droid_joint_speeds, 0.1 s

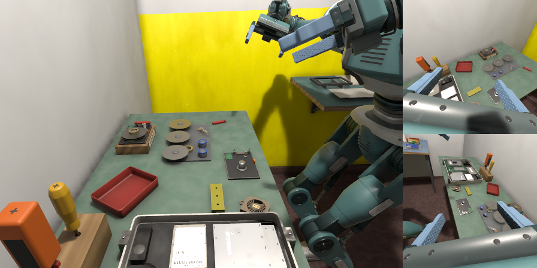R joints 45 79 -27 141 -79 46 -27, 363 -138 320, 43 76 -49, 89 -27 36, 110. L joints 16 85 14 136 -98 58 6, 433 269 380, 81 -36 -46, -54 -78 -33, 110. Torso joints 388. Base. Camera 613 690 461, -3 -87 -49, -100 5 -3

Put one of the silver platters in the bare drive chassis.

[-0.03, 0.05, 0.02, 0.00, 0.05, -0.04, -0.05, 0.00, 0.02, 0.06, -0.03, 0.01, 0.01, -0.04, 0.04, 0.00, 0.000, 0.135, 0.130, 0.39]
